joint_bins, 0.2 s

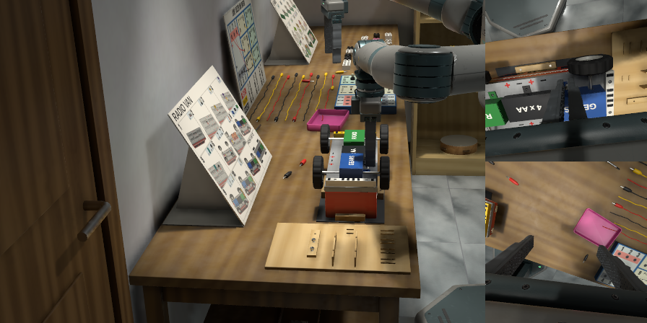R joints 109 63 -86 117 107 -104 -127, 490 -354 266, 0 0 -100, 6 -100 0, 124. L joints 100 41 -99 130 94 -83 79, 457 162 118, 0 0 -100, 16 99 0, 8. Torso joints 608. Base. Camera 718 1789 760, 3 -93 -36, -100 -1 -6

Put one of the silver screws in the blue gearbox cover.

128 128 128 128 128 128 128 247 128 128 128 128 128 128 128 0 128 128 128 128
